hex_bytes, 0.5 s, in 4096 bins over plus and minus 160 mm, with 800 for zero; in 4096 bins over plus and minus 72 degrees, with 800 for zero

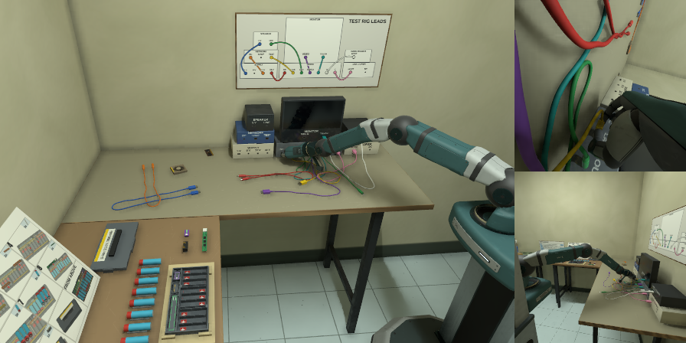R 174 789 1494, 0 50 87, -100 3 -2, 3, tips 18 35 106, 19 60 108, 6 45 63. Base. Camera 1633, 1 51 86, 100 -2 0

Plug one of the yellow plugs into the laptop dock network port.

7D380082C800800800FFF7FF80D8008007F3800800800800800800800
